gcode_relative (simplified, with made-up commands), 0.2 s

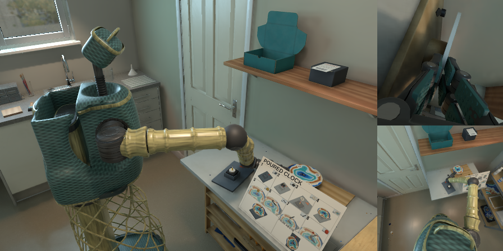R 983 -177 46, 83 -54 -14, 11 -9 99, 7. Base. Camera 158 -1225 1060, 21 85 -49, 97 -25 -4

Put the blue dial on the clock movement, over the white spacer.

G91 G1 X0.0 Y0.0 Z0.0 A0.0 B0.0 C0.0 S0.0
